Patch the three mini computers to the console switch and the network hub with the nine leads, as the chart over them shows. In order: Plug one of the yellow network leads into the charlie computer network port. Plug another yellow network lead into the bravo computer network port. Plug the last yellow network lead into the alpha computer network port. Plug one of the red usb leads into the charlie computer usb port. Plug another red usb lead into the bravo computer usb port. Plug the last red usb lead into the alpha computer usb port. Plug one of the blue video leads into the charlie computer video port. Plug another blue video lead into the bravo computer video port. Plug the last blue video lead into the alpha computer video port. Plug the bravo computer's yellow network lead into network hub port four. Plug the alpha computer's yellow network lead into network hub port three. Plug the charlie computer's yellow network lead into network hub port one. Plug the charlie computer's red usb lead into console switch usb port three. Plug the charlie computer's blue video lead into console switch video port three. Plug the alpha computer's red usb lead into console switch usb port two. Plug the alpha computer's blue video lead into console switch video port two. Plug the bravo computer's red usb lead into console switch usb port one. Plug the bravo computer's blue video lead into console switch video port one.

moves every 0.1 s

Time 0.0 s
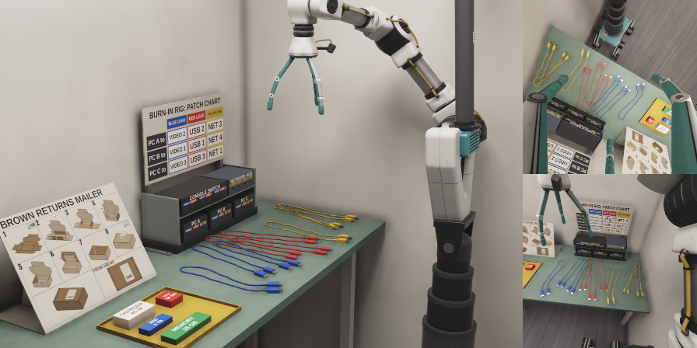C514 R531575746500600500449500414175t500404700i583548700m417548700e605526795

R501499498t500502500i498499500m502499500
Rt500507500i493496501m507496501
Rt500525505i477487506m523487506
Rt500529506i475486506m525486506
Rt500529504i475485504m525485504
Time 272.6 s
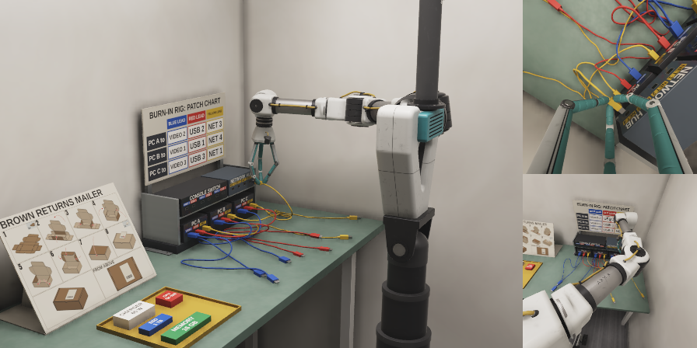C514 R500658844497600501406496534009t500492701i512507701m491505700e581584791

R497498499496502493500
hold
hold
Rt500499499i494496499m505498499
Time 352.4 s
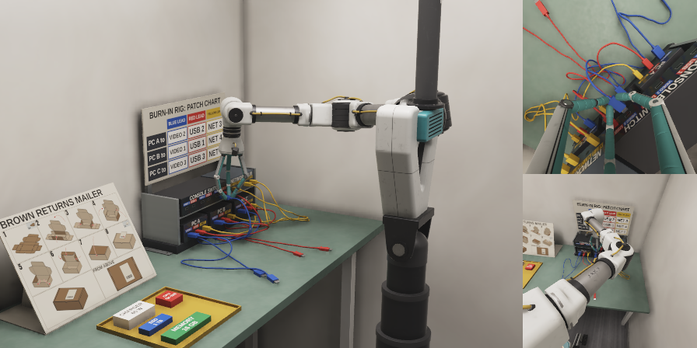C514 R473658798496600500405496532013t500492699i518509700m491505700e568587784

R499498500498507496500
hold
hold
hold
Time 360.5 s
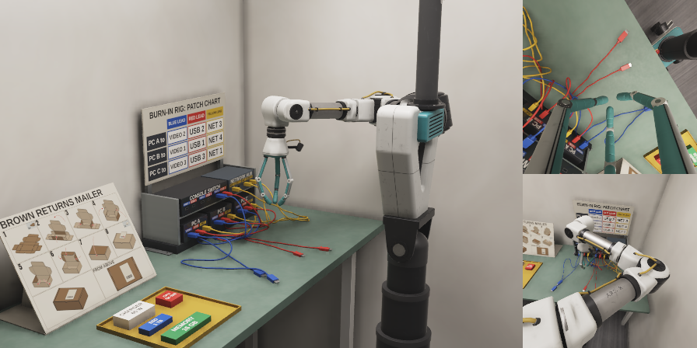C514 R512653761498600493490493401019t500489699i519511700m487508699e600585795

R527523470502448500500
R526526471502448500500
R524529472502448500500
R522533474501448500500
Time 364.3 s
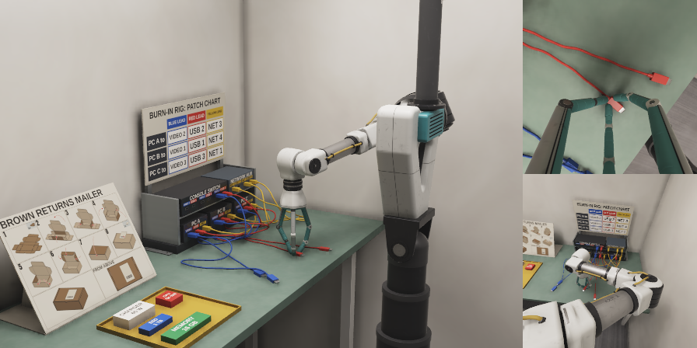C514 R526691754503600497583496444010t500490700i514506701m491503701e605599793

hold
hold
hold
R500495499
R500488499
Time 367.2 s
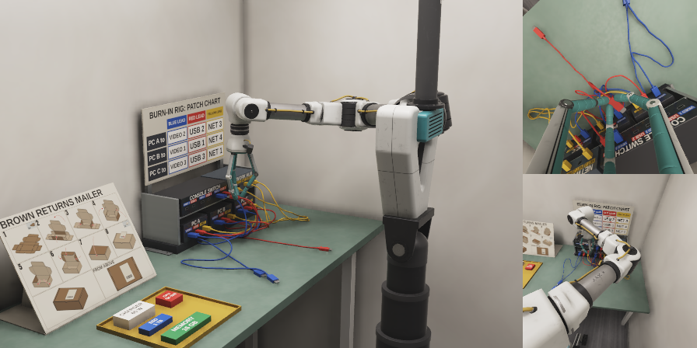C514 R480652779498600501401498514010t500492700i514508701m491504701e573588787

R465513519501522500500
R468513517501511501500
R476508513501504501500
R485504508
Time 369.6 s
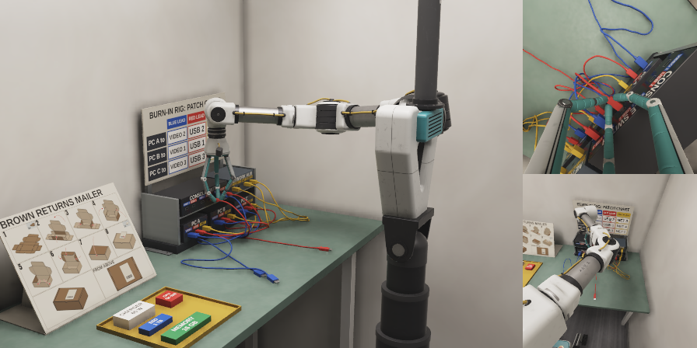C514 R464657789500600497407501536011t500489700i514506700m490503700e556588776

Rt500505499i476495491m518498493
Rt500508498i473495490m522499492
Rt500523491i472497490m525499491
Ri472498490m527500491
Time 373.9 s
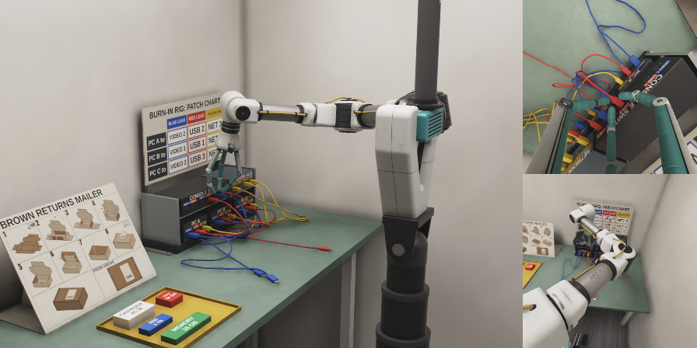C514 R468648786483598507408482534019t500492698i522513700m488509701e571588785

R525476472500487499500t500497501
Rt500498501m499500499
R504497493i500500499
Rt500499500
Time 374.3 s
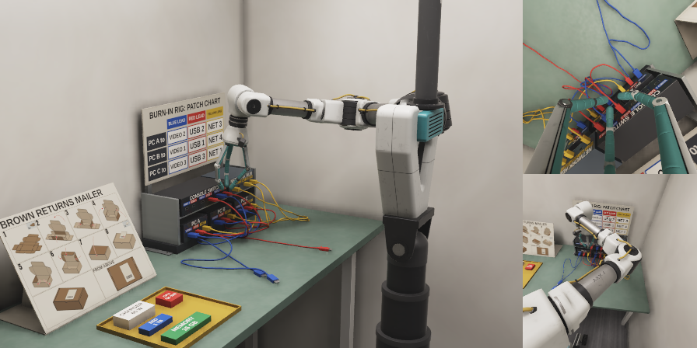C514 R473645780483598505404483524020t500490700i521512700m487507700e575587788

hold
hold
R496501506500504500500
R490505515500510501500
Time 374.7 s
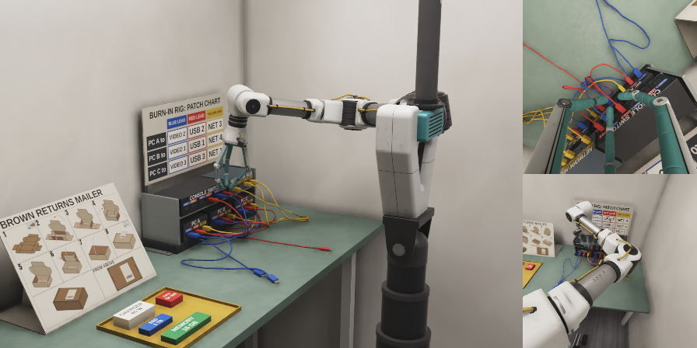C514 R472645781484598505405483526021t500489699i521512699m487507700e575587788

R498500504500503500500
R514492479500488500500
R526487455500469499500
R529491443501457498500
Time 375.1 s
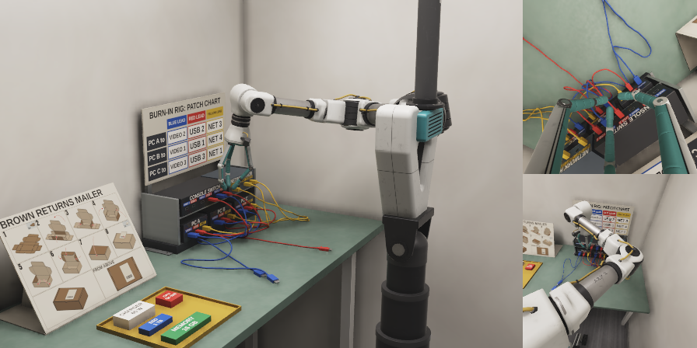C514 R477643774483599503402483510021t500489699i521512699m487507700e577587789

R525499441501450497500e510499504
R522504442500448497500
R521507443500448497500
R520509443500449497500
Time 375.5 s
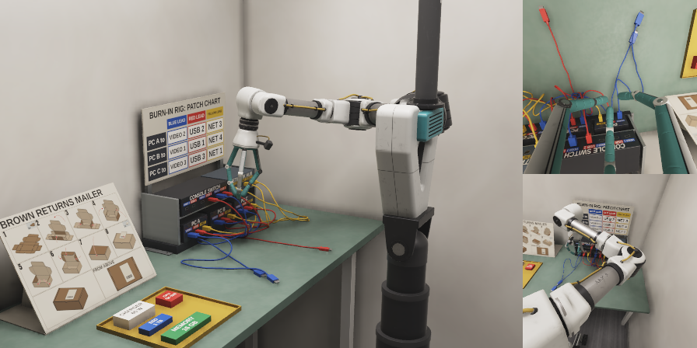C514 R484645754487599495414486451021t500489699i521512699m487507700e579587789

R519511442501449498500
R518513442501448498500
R519514443502448498500e486505493
R519516443502448499500e483505491
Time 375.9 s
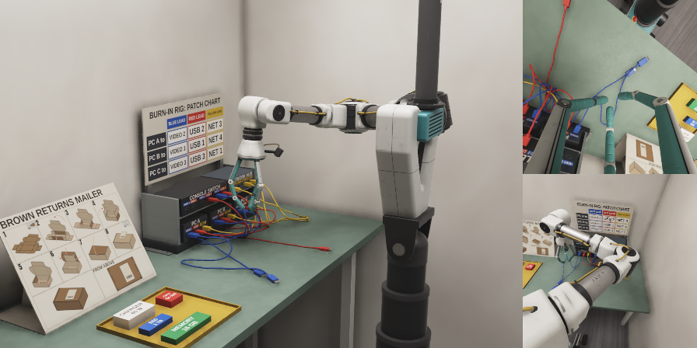C514 R491650734494599491458489410021t500489699i521512699m487507700e575589787

R518518444502449499500
R517519444502449499500
R518522445502449500500
R517525446502448500500
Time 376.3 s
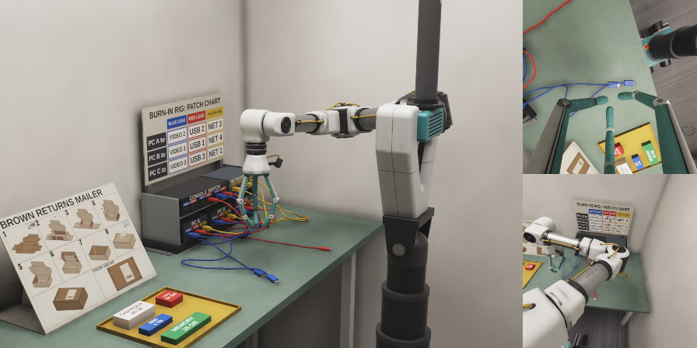C514 R498657716500600492517492402021t500489699i521512699m487507700e567592783

R517531448502449501500
R516537450502451501500
R514540458501461501500
R511541468501472500500
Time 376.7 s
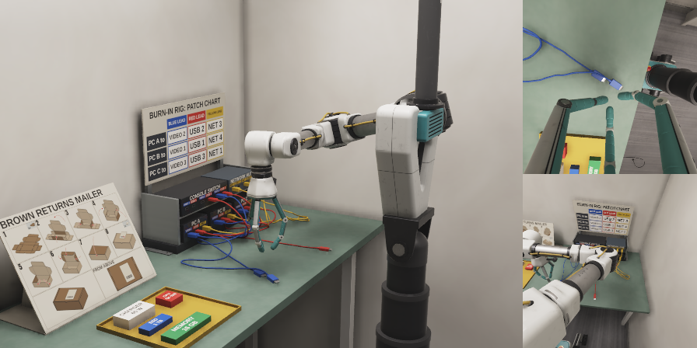C514 R503670700503600495566494425021t500489699i521512699m487507700e559599775

R507535481500484500500
R504526490
R502514496
R501506498
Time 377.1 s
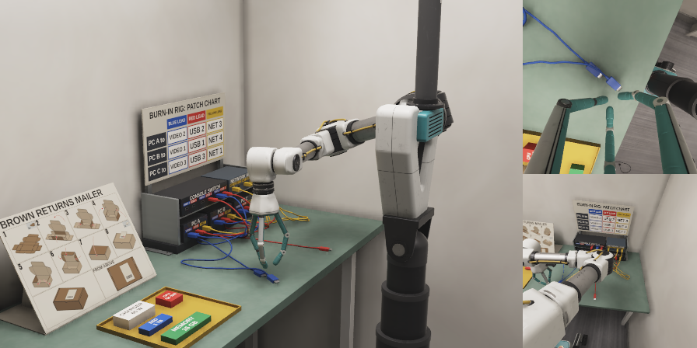C514 R504678697504600495573494432021t500489699i521512699m487507700e557604772

hold
hold
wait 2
R500498499500501500500
R499498500500502500500
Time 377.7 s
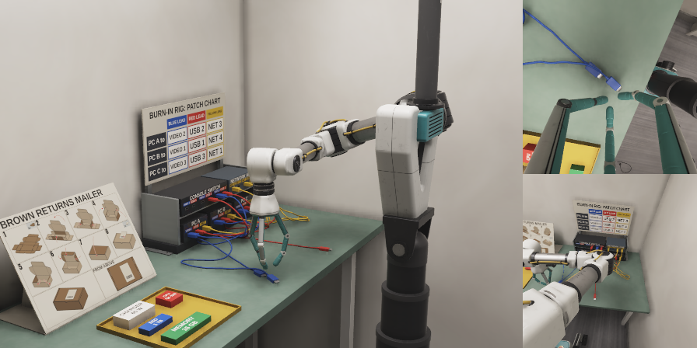C514 R504679697504600495573494431021t500489699i521512699m487507700e558604772

R499498500500503501500
R499498500500503501500
R499498499
R499498499501502500500
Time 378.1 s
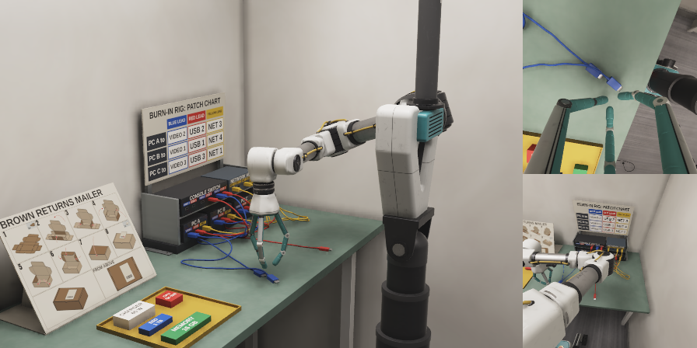C514 R504678697503600495570494429021t500489699i521512699m487507700e558604773

hold
hold
R501499499500500500500
hold
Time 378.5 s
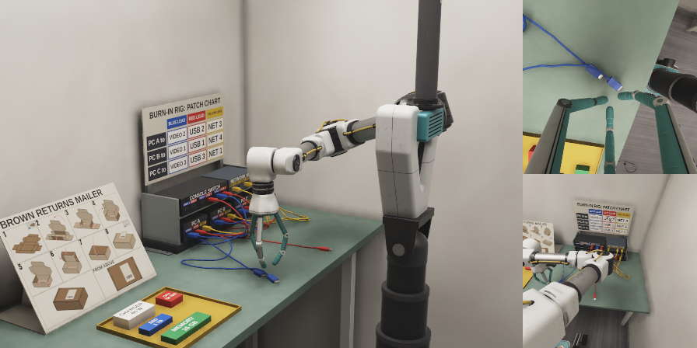C514 R504678697503600495569494428021t500489699i521512699m487507700e558604772

hold
R501502503
R502505507
R504510513500499500500
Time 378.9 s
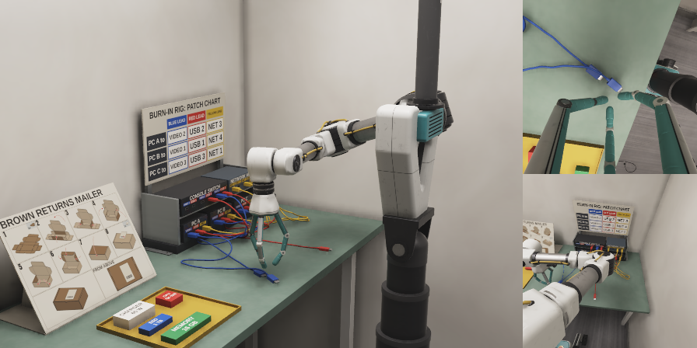C514 R504679698503600495570494428021t500489699i521512699m487507700e559604773

R505514516
R505519515500499500500
R504522510
R503522505
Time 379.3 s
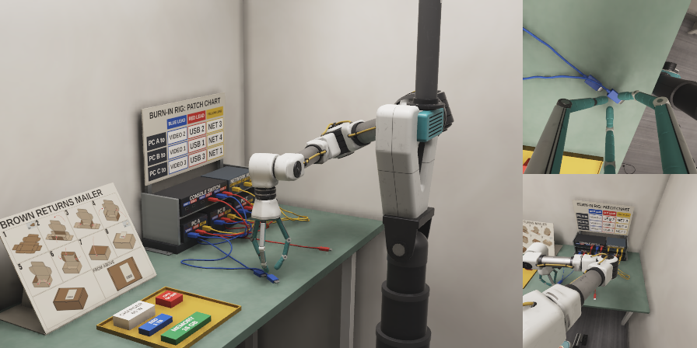C514 R505685703503600495570494429021t500489699i521512699m487507700e564607776

R501519502
R500513500
R500508499
hold
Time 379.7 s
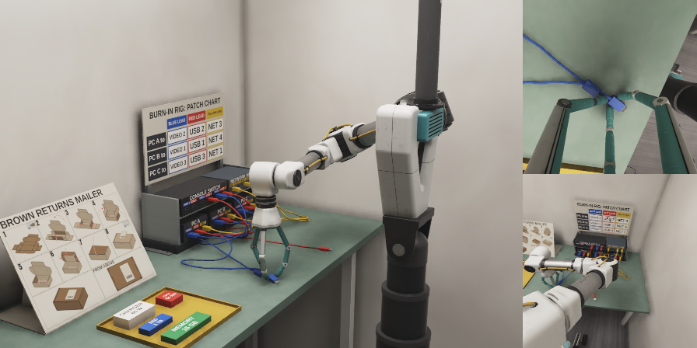C514 R506690704503600495570494429021t500489699i521512699m487507700e565609775

hold
hold
Rt500502500i490495500m507496500
hold
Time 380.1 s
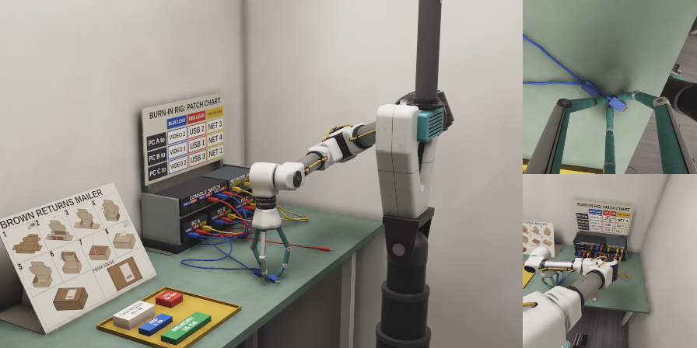C514 R506691704503600495570494429018t500490699i520511699m488507700e565609775

Ri491495500
R500500499t500502500i486492498m510496498
R500500499t500504499i482491496m515494496
Rt500506499i480491495m519493495
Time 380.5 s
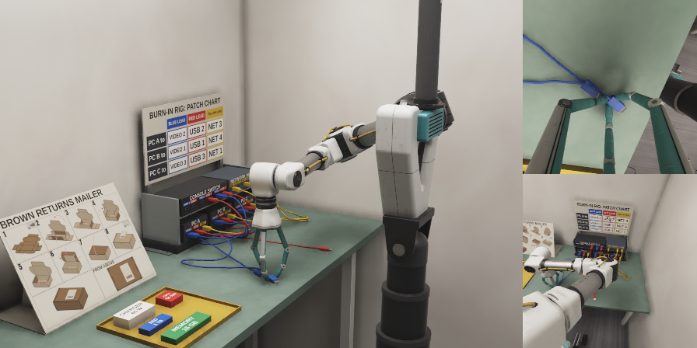C514 R506691704503600495570494429015t500489700i517509702m490504701e565609775

Rt500508498i476490492m523493492
Rt500509498i475490491m526494490
Rt500510497i474491491m526496490
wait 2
R501495499
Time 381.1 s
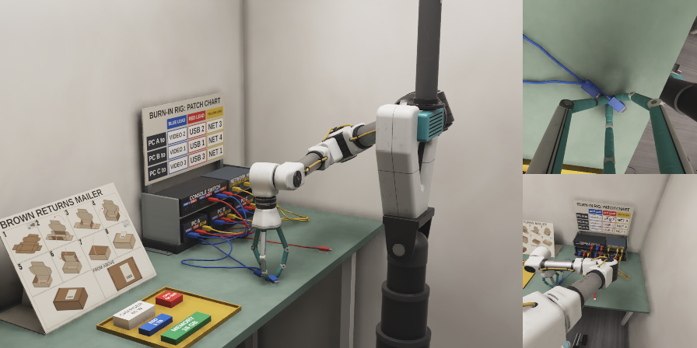C514 R506691704503600495570494429013t500491700i517509702m491504702e565609775

R500488500
R498475504500501500500e500484508
R496464510500504500500
R492455519500515500500
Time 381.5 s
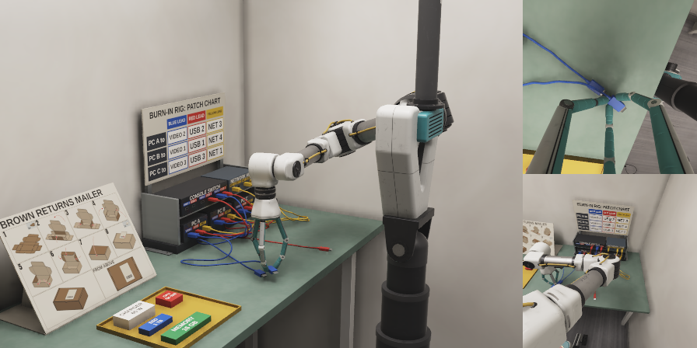C514 R505682707503600495568494427013t500491700i517509702m491504702e564605777

R490453527500527500500
R488456533500538500500
R488463535499544500500
R487468535499547500500
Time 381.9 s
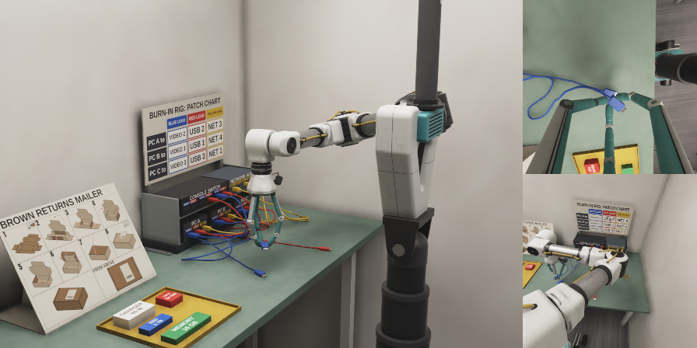C514 R500668718500600493531493405013t500491700i517509702m491504702e569598782

R487472535499547500500
R487474536500547500500
R487476537500546500500e513489509
R486478538500546500500e511488508
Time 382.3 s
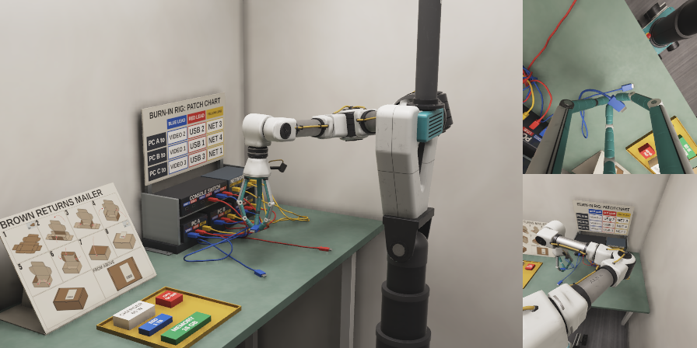C514 R495660731496600493476493403013t500491700i517509702m491504702e574595786

R485480538500546500500e510490507
R485482539500547500500e509492506
R484483540500547501500e508493505
R483485540500547501500
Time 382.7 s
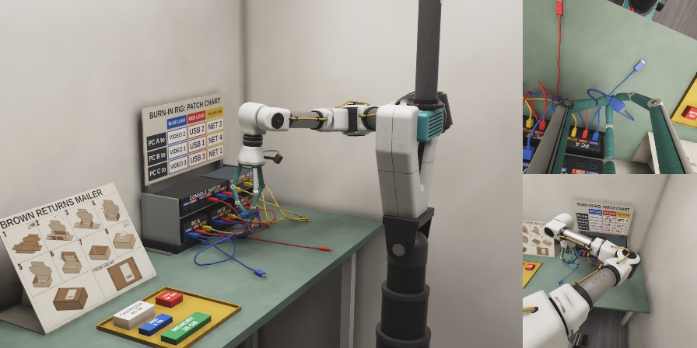C514 R490654745493600496428492431013t500491700i517509702m491504702e577592788

R483488540500547501500
R481491539501547501500
R479493539501547501500
R476497538501547501500
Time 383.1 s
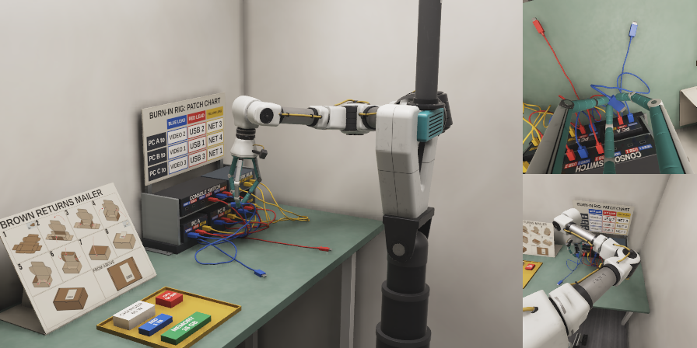C514 R483651760491600501402491480013t500491700i517509702m491504702e576591788

R473501538501546501500
R468508537501541501500e478501489
R464513535501533501500
R464514530501521501500
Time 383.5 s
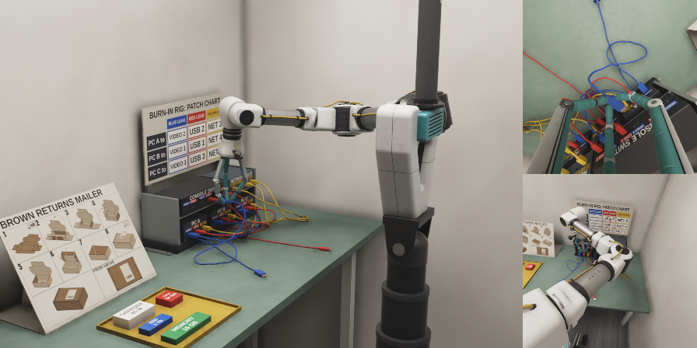C514 R472654773492600505404491526013t500491700i517509702m491504702e569591784

R467513523
R476508515
R484505509
R492501504
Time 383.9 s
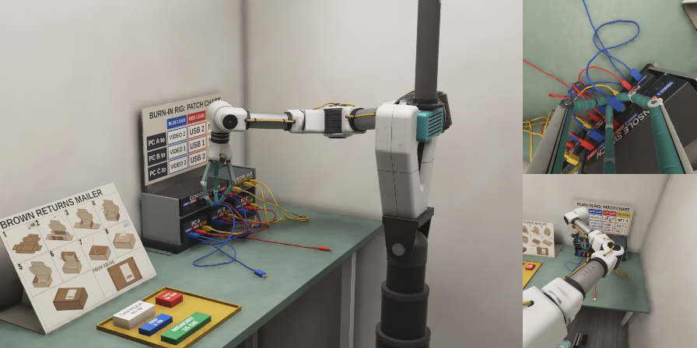C514 R463658779492600506405491531013t500491700i517509702m491504702e561592779

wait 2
R501499498500500500500
R501499498
R500499498500501500500
R500498499501501502500
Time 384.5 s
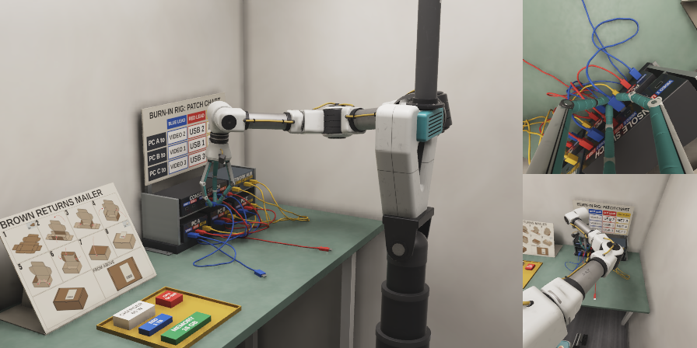C514 R463658779492600506405491531013t500491700i517509702m491504702e561592779

R500498499501502504500
R500498500501501504500
hold
hold
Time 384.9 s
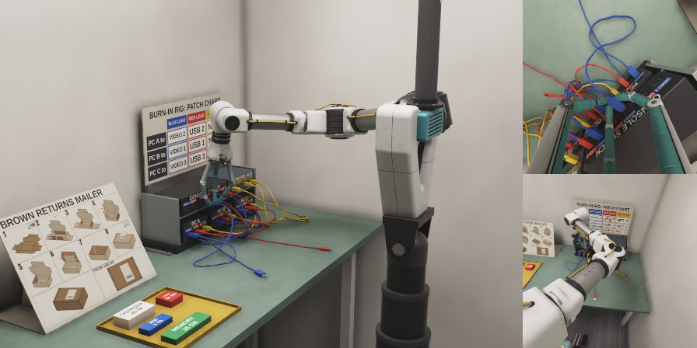C514 R462657780488599507406487532013t500491700i517509702m491504702e563593780

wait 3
R501499498
hold
R500498498500500499500
R499498499499501499500
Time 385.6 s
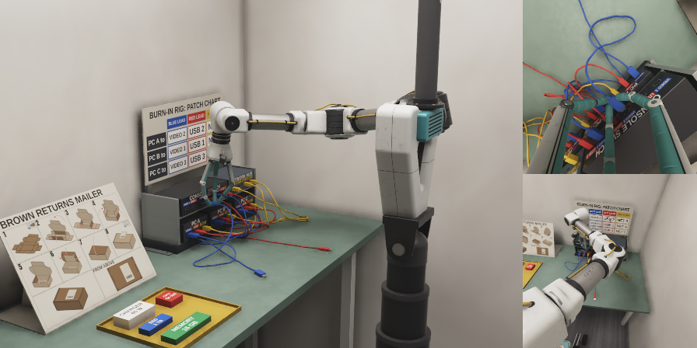C514 R462658779489599506406487532013t500491700i517509702m491504702e563593780

R497498500
R496498501
R496498502
R496498501
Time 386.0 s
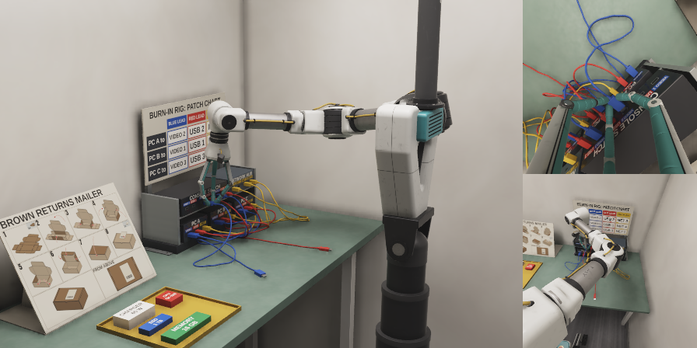C514 R461658780489599506406488533013t500491700i517509702m491504702e561592779

R497498501
hold
Rt500500499i492496497m505499497
Rt500501498i488494494m508499495
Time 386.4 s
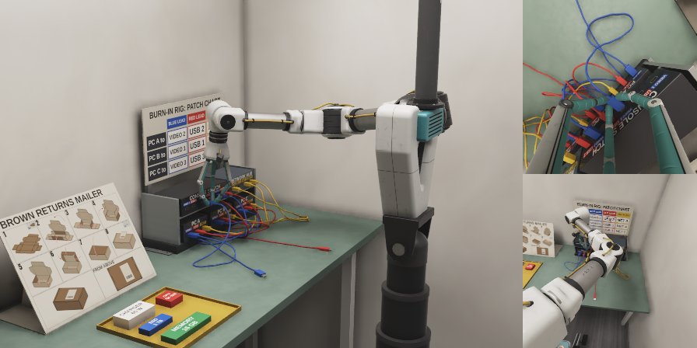C514 R460657780489599506406488533014t500490700i518509702m490504701e560592778

Ri485494493m511499494
Rt500504498i481493493m516499493
R500498499t500506498i476492491m520498493
Rt500521493i475493491m524498492
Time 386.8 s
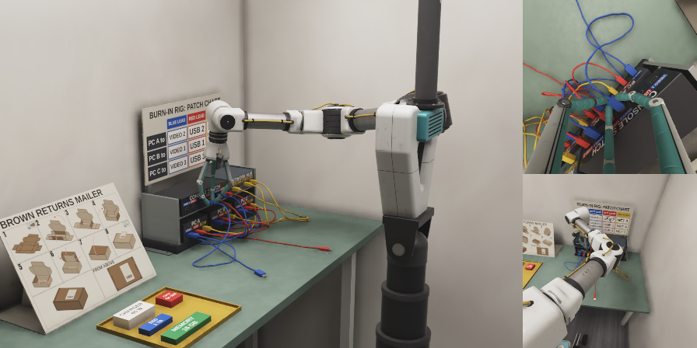C514 R460657781489599506406488533014t500490699i517508700m490504699e560592778

Ri474494491m525500493
Rt500520493i474494491m524501494
Rm524500494
Ri476491492m525498493
Ri477489492m525496492
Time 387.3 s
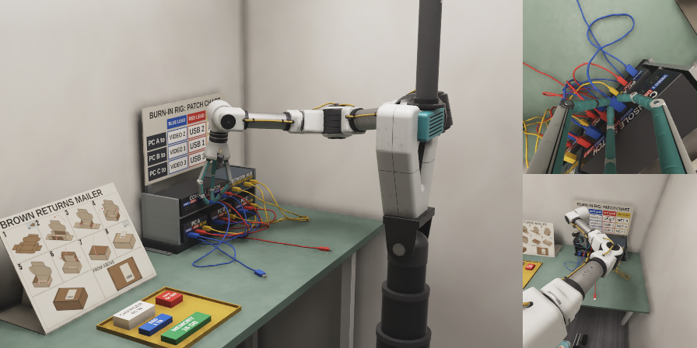C514 R461657780489599506406488533012t500495698i517512701m490507701e560592778

hold
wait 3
R495499500502500503500
R493499502503500505500
R491499503504500505500
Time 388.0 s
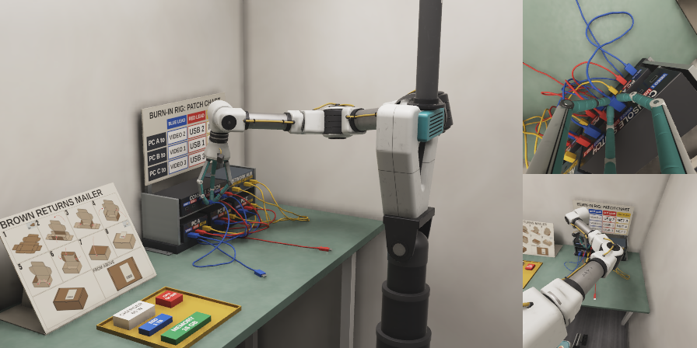C514 R460657781488599507407486533012t500494699i517511701m491506701e561592779

R490499504503499505500
R489499504i488494498m507495497
R489499503i483493497m510494495
Ri479492495m513494493
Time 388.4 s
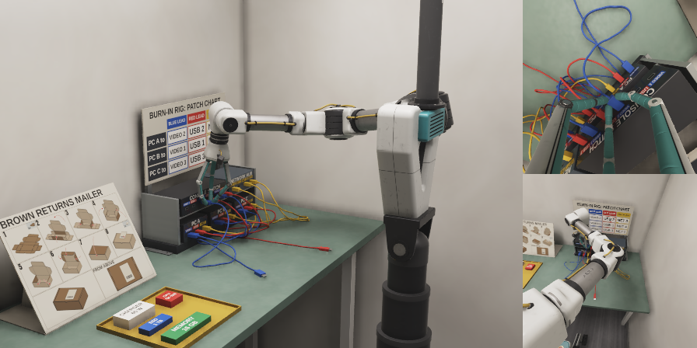C514 R458658782484598509407482532013t500490700i517507701m490502701e561593779

R494498502i475493492m517496492
R496498501i473495491m521499492
R498498500i472497491m525501491
R500498499
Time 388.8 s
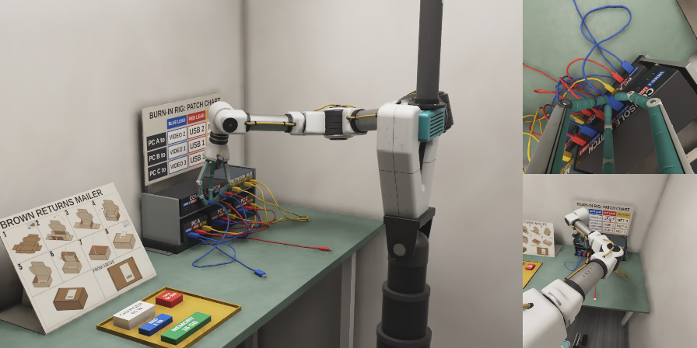C514 R458658782484598509407482532013t500490700i517507702m490502700e561593779

R501498498
Ri491498495m508501499
Ri488495494m512500498
Ri485493494m517498498
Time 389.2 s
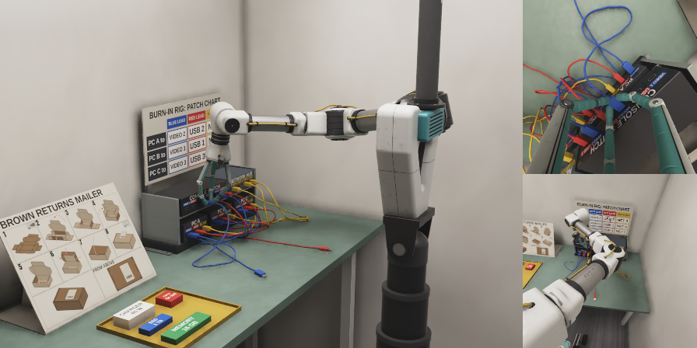C514 R459658781484598509407482532013t500493699i517510700m490505701e562593779

Ri479490492m520496496
Ri477488491m523495493
Rt500497500i478489492m518498495
Rt500495500i478490492m516499495
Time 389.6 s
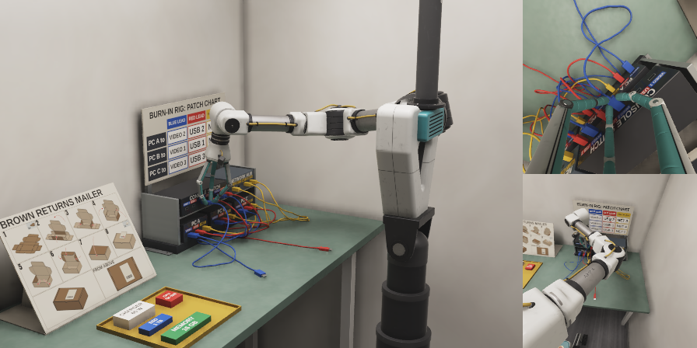C514 R459658782483598510407481532013t500490699i517508700m490503702e562593779

Rt500495500m514501495
Rt500498499i479494493m512505495
Rt500502499i480498493m511509496
Rt500505499i481501494m510512497
hold
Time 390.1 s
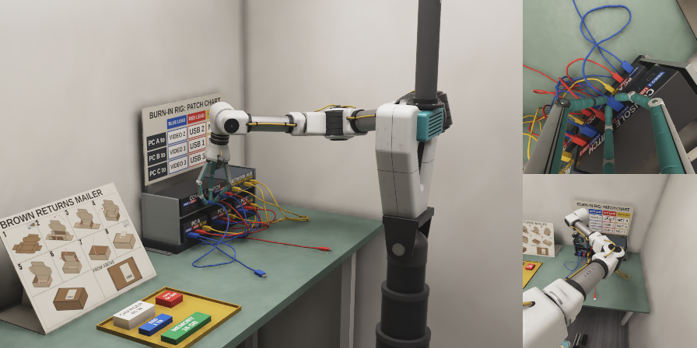C514 R458658781483598509407481532015t500489698i516508700m489504700e562593779

hold
hold
hold
R503492497
R507484495e506492506
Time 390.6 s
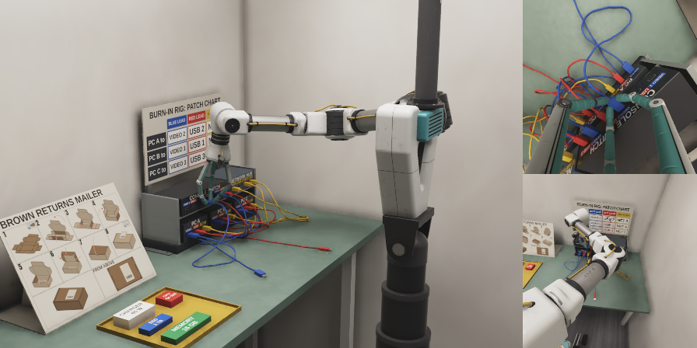C514 R459657781484598509407481532015t500492698i516511700m488508701e563593780

R517470490e513487512
R528459484500496500500
R544462480500483499500t500498501i514499503m494491502
R553471480499469498500t500497502i518503505m492490502
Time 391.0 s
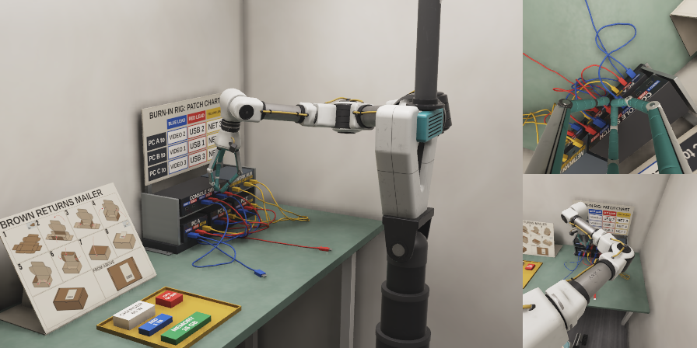C514 R469645776482598508404481522009t500492698i510508698m492509701e570589785

R549484485499465498500m493494500
R531493490499475498500m497501499
R513499495t500499500
hold
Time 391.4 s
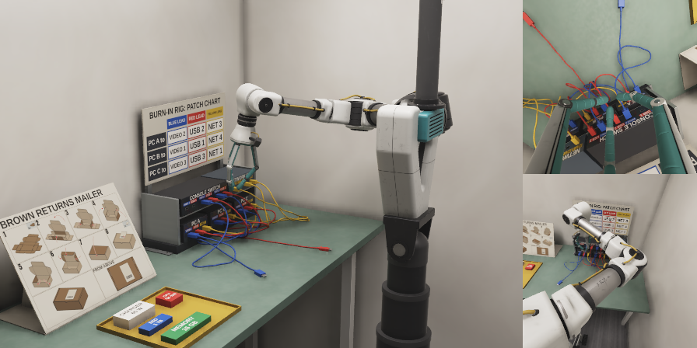C514 R479643773482598503402482495019t500489700i518510700m487508700e580588790

hold
hold
R496498500500505500500
R495498500500506501500m500500499
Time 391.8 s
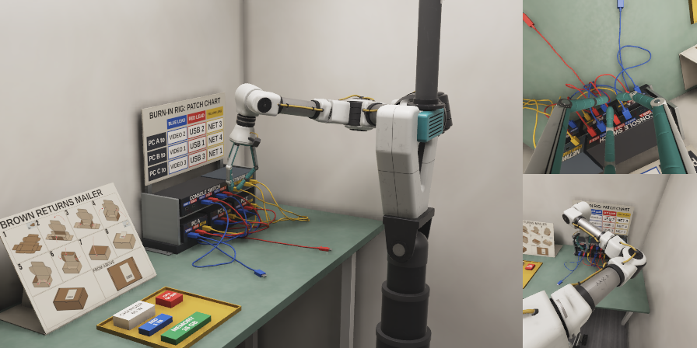C514 R479643773483598503402483498019t500489700i518510700m487508700e580588790

R509498497501491500500
R529499493501469499500
R544501490501453498500
R549503489500447497500
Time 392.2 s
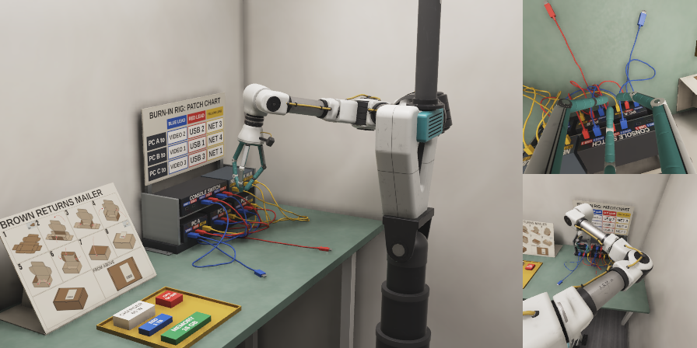C514 R488643771484599498408484464019t500489700i519510700m487508699e586588792

R548506489500446497500
R546507489501446497500
R546509489501446498500e534496507
R546510488502446498500
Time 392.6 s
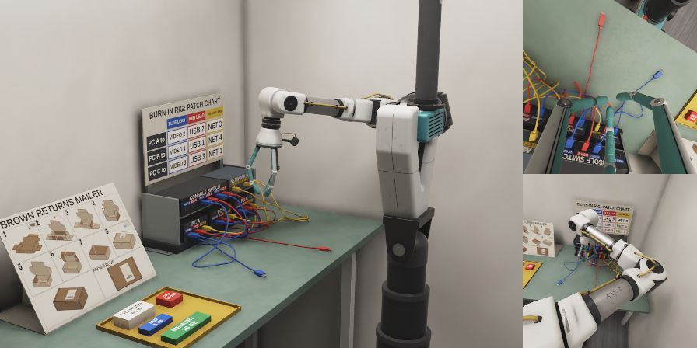C514 R504647767490599491447487416019t500489700i519510700m487508699e598587795

R546512488502446498500
R546513488503446498500
R545515488503446498500
R545516488503446499500
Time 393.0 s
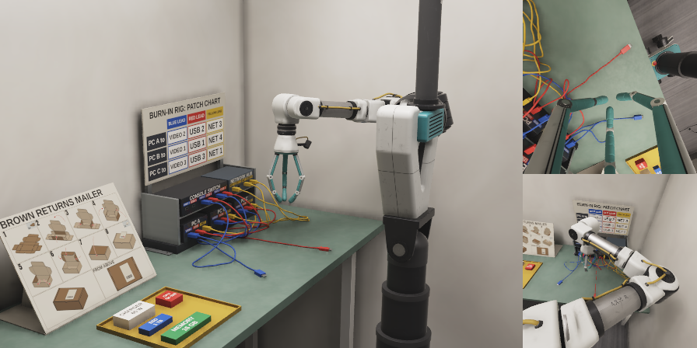C514 R521652764498600490508491401019t500489700i519510700m487508699e608587796

R544518488502446499500
R544519489502446500500
R543522489502446500500e531499499
R542524488502446501500e532499498
